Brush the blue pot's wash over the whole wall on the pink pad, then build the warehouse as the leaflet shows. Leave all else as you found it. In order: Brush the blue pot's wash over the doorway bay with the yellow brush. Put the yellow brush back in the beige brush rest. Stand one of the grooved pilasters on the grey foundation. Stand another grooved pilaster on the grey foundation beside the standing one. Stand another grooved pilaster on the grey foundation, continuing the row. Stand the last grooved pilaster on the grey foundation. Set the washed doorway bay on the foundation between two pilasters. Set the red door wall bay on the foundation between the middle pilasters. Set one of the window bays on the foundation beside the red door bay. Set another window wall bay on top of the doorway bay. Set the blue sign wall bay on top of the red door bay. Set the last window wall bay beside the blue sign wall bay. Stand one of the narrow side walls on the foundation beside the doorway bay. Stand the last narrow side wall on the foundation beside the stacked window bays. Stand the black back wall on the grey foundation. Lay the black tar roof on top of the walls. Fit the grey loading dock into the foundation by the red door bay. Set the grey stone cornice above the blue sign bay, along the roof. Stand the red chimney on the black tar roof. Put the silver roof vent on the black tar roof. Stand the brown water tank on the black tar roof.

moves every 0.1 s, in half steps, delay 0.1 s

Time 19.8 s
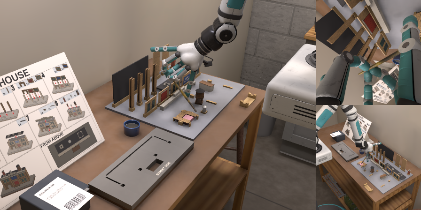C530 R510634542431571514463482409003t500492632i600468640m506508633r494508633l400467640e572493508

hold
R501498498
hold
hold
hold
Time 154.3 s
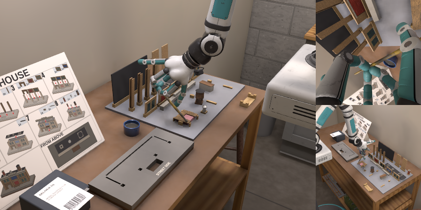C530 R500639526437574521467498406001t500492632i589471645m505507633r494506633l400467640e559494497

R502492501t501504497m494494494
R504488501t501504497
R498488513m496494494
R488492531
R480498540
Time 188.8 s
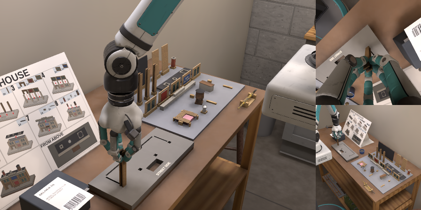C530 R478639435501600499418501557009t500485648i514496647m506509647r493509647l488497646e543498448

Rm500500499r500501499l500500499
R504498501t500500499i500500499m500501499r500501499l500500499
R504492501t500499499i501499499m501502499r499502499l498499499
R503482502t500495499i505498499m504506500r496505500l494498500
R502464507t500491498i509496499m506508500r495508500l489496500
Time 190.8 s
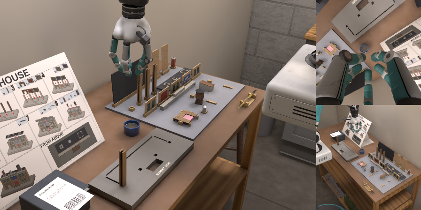C530 R481607495497600501416497554028t500478647i522493647m513518647r487518646l478493646e562483473

R509526603503500502500
R509530603503498502500
R508532600
R509538599502500501500
R508544598503500502500
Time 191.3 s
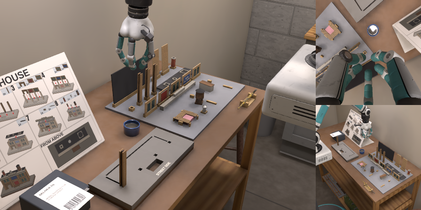C530 R483616523496600502416496554028t500478647i522493647m513518647r487518646l478493646e557490486

R510548594
R509554589502498501500
R510556581
R508546563502500501500
R505532544
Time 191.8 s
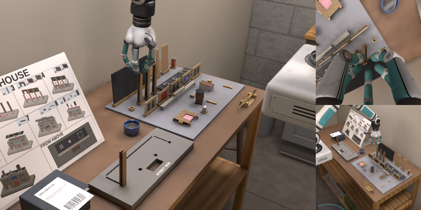C530 R485630546496600502415495553028t500478647i522493647m513518647r487518646l478493646e552502499

R505516521
hold
hold
hold
hold
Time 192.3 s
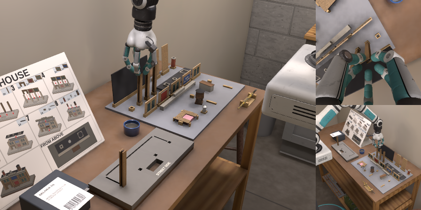C530 R485632549495600503415495553028t500478647i522493647m513518647r487518646l478493646e551504501

R502498501
R502506501t500504500i496501500m498497500r502498500l503501500
R501520498t500505500i495502500m497496500r503496500l504501500
R501528498t500506500i495502500m497496500l504502500
R501530498498500499500t500506500i495502500m497496500r503496500l504502500
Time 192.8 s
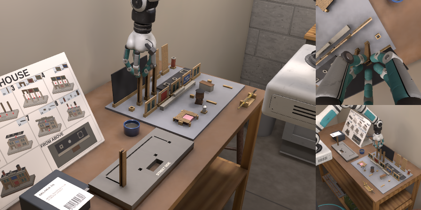C530 R485636549496600503415495553021t500482647i518494647m511515647r489515647l482494646e550506502

R503524500t500505500i495502500m497496500r503496500l504502500
Rt500506500i494502500m497496500r503496500l505501500
Rt500506500i494502500m497495500r503496500l505501500
Rt500500499i498500499m499499499r500499499l505501500
Rt500505497i494501497m497495497r503495497l504501498
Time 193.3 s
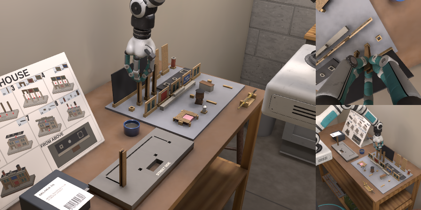C530 R485639549496600502415495553012t500487648i513496648m508512648r491512648l486496647e548508503

Rt500511493i485504491m491488491r509488491l513504492
Rt500518490i477507485m487481486r513482486l520506486
R503498500t500519489i475508483m486479484r514480484l523507484
R503492500i476507483m488480484l522506484
R503480500i476504484
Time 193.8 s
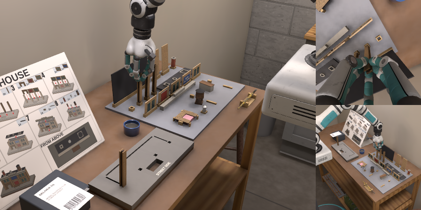C530 R485639549496600502415496553008t500488647i511499646m506510646r493510646l488497646e549508503

R503474500r512481486l522505485
R502474501m489481485l522502486
R502480501
R503488500
Rt500520488i476504484m489482487r511483487l522502486
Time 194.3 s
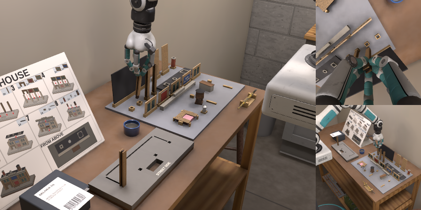C530 R485634549496600502415495553007t500487648i511498647m506509645r494509645l488498646e550505501

hold
hold
R503490480
R502480457t500520487i476503483m490482486l522501485
R502470432
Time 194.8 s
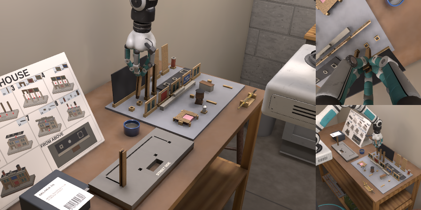C530 R485632544496600502415495553007t500487648i511498647m506509646r494509645l488497646e551502499

R504470414498500499500
R504474404
R505482399497500498500i475502483m490483487r510484488l522501486
R507488399
R507492399497500498500
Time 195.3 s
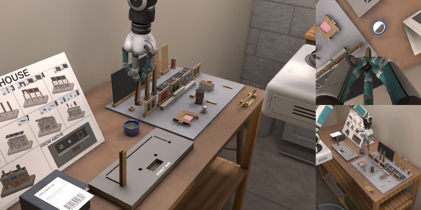C530 R485627518497600501415497553007t500487648i511498647m506509646r493509645l488497646e553493486

R507496399498500496500t500521486r510485488l523500485
R507498399496500495500
R507498399m491483488r510485489
R509500400497500498500
R510502398497500498500
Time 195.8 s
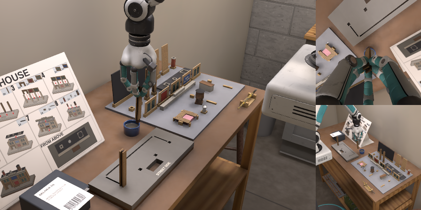C530 R487626490501600500415501553007t500487647i511498647m506509646r493509645l488497646e554489473

R510504398497500498500
R509508400497500498500
R509514403497500498500i474501483m492484489r510486490l523499485
R510522405497500498500
R508526412
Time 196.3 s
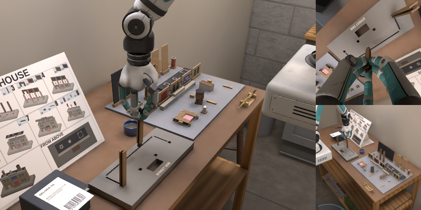C530 R488630462503600498415504553007t500487647i511497647m506509646r494509645l488497646e552489461

R506524430
R507518453
R505508476t500522485i474501482r509487490
hold
hold
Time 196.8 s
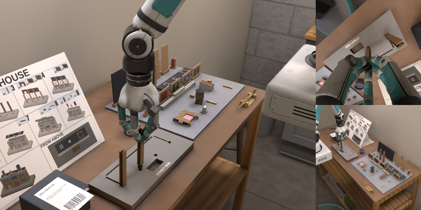C530 R489635451503600497415504553007t500487647i511497647m506509646r494509645l488497646e549491456

R503498502m492485490r508487491l524498485
hold
R502500501
hold
R503502500
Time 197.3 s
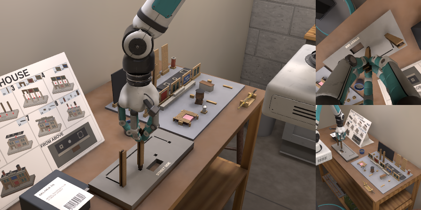C530 R489635451503600497415504553007t500487647i511497647m506509646r494509645l488496646e549491456

R503504500t500523485i473500482m493485490r508488492
R503504500
R502506501
R503508502
R505508504499502502500
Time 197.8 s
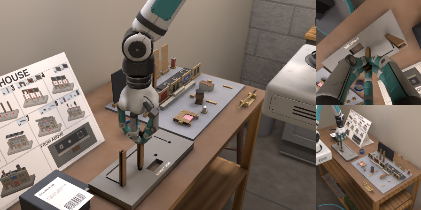C530 R489637451503600497415504553007t500487647i511497647m506509646r494509646l488496646e548492456

R503508502m493486491r507489492l524497485
R503508502
hold
R503500500
hold
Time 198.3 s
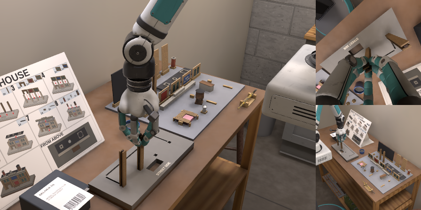C530 R489639451503600497416504554007t500487647i511497647m506509646r494509646l488496646e547493456

hold
R503500502t500519488i478502485m495489493r505491494l519501488
R503502502t500508496i491500495m498496497r502497498l508499496
Rt500499500i500499500m501500500r500501500l500499500
Ri501500500l500499500
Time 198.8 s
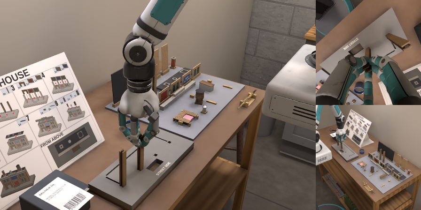C530 R489639451503600497416504554009t500486648i512497647m507510646r493510646l487496646e547494456

R503500500t500499500m501500500r499500500l500499500
R503498500t500500499i500500499m500501499r499500499l500499499
R503492500t500498499i502499499m501502499r498502499l498499499
R502482501t500494499i506497499m504506500r496506500l493497500
R501464506t500491499i510496499m506508501r495508501l489496500
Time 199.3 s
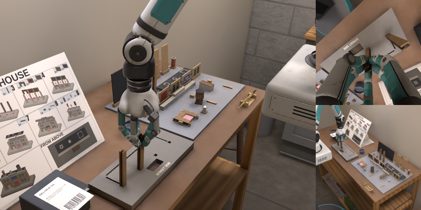C530 R489638451503600497416504554015t500482647i515496646m508512645r491512645l484495646e547493456

R501446513t500494499i507497500m505506501r496506501l492497501
R500426520t500498500i504498501l497499501
R499410529t500501500i500499501l501500501
R497404538
R497408548502498501500
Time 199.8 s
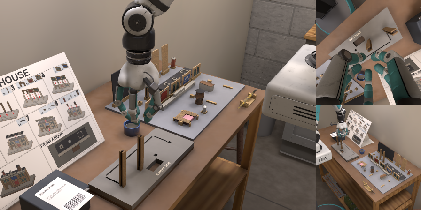C530 R488618458502600497416504554029t500477647i522493647m513518646r487518646l478493647e559483460

R500420564
R500434577502500501500
R501456590503500502500
R504476600503500502500
R505492605503500502500
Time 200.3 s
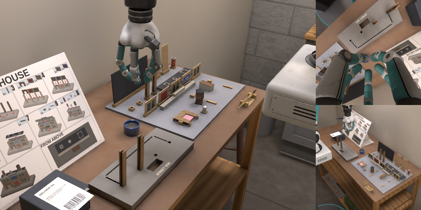C530 R488603480500600498415501553029t500477647i521493647m513518646r487518646l478493647e568479466

R505502605503500502500
R506510604503500502500
R507518602503500502500
R507522602503500502500
R507526602503500502500
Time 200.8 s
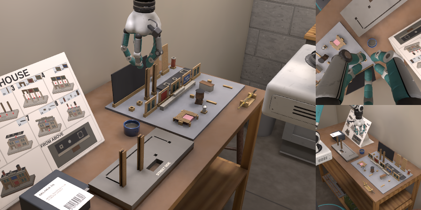C530 R488606508499600500415499553029t500477647i521493647m513518646r487518646l478493647e565482477

R508528600503500502500
R508532598503500502500
R508534598502500504500
R509538596502500504500
R509544593503500502500
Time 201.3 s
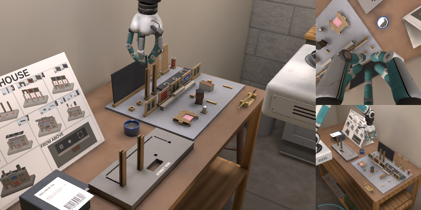C530 R490616535496600501415496553029t500477647i521493647m513518646r487518646l478493647e560490491

R508550590
R507554585
R508554578502500501500
R508544560
R506532542
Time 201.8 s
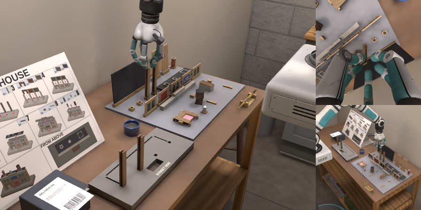C530 R491630557496600502415496553029t500477647i521493647m513518646r487518646l478493647e555503504

R505516521
R502504504502500501500
R501496498
hold
hold
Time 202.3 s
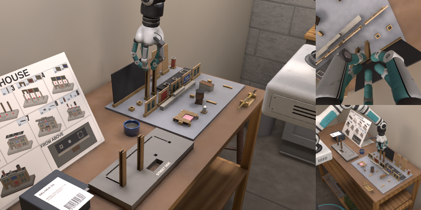C530 R491632559495600503415495553029t500477647i521493647m513518646r487518646l478493647e554505506

hold
R503514500t500504500i496502500m498498500r501498500l504502500
R501528498t500505500i495502500m497496500r502497500l505502500
R501532498498500499500t500505500i495502500l505502500
R500526500t500505500i494502499m497496500r503497500l506502499
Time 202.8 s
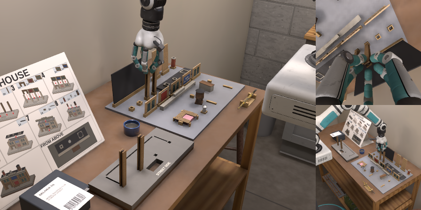C530 R491637559496600502415495553022t500482647i517494647m511515647r488516646l482494647e552508507

R503516500t500505500i494502500m497496500r503497501l506502500
Rt500505500i495502500m497496500r503496500l505502500
Rt500505500i495502500m497496500r503496500l505502500
Rt500502500i500500499m497495500r503495500l500500499
Rt500502499i496501498m498498499r501498499l504501498
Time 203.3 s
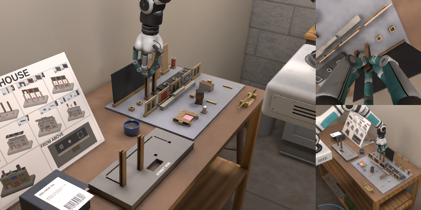C530 R491639559496600502415496553012t500487648i513496648m508512648r492512648l486496648e552509508

Rt500508495i487503493m493490493r506491494l513503493
Rt500515491i479506487m489484487r511485488l521506487
Rt500518488i475507482m486480482r513481483l526507482
R503488500i476506483m487481484r512482485
R503476500t500517489m488481485l525504484
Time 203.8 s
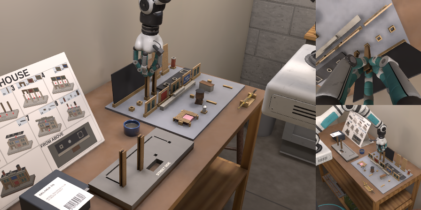C530 R491639559496600502415496553007t500488646i511498646m506510646r494510645l488498646e552509508

R502472501
R503474500i476504484
R503484500
hold
Rr510483487l525502483
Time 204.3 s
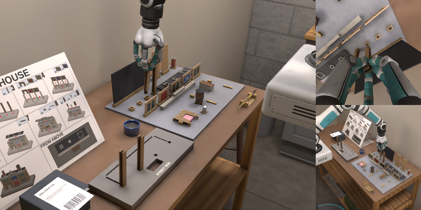C530 R491634559496600502415495553007t500487646i511498646m506509646r494510645l488498647e553506507

hold
R502496497
R500484483
R500470466t500518489i476503484m489482486
R501458441
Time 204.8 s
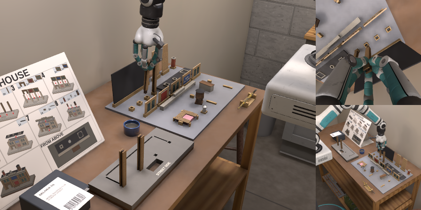C530 R491631556496600502415495553007t500487647i511498646m506509646r494509645l488498647e554503504

R502454422
R505458412498500499500
R507468406i476502484m490482486r510484488l526501483
R508478404500500497500
R509486403500502497500
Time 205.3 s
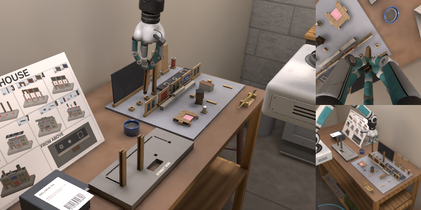C530 R492622532497600502415496553007t500487647i511497646m506509645r494509645l488497647e558491490

R511494401
R513502401497500498500
R515508402t500519488i475502484m490483487r509485489
R515512402498500499500
R517514403498502499500
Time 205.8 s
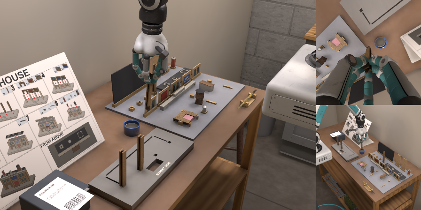C530 R495623504499600502416498554007t500487647i511497646m506509645r494509645l488497647e560485478

R515518405
R516522407498500499500
R516526407
R516530410m491484488r508486490l526500483
R517532416
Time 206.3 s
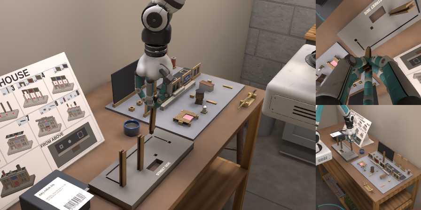C530 R498630478500600502416499554007t500487647i512497647m506509645r494509645l488497647e558485468

R513526435
R510518455
R507510478t500520487i475501483
hold
hold
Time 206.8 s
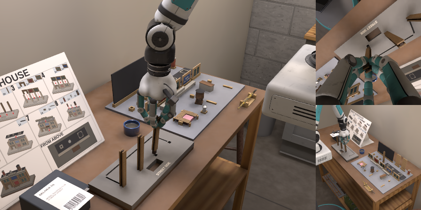C530 R500635468500600501416499554007t500487647i512497646m506509645r494509645l488497647e555486463

Rm491485489r508487491
R503496502498500499500l527499482
hold
R502498501498502496500
R500498500496502495500
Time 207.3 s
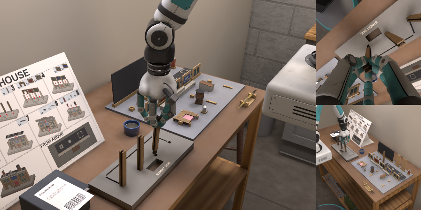C530 R500635468501600500416501555007t500487647i511497646m506509645r494509645l488497647e555487464

R500498500498500496500
R502498501500500497500t500521486m492485489r507488491
hold
hold
hold
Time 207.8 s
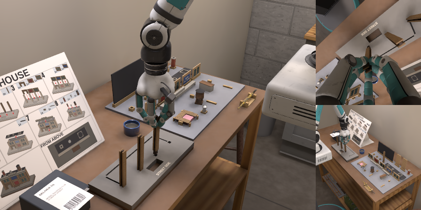C530 R499635468504600499416504555007t500487647i512497646m506509645r494509645l488497647e554487464

R504500501
R504500501500498500500i474500483m493486490r506488492l527498482
R504502501
R503504500
R503506500
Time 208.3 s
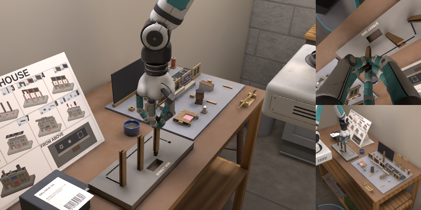C530 R500636468504600499416504554007t500487647i511497646m506509646r494509645l488497647e553488464

R502506501
R502506501
R503508500m493486491r506489493
R503510500
R504508501
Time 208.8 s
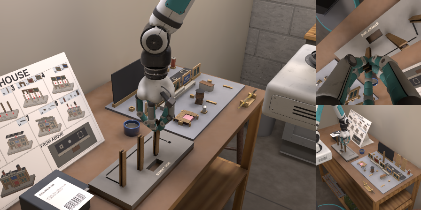C530 R500638468504600499416504554007t500487647i511497646m507509646r494509645l488497647e551489464

R503504502
hold
Rt500522485i474499483m494486491r505489493
R503498500
hold
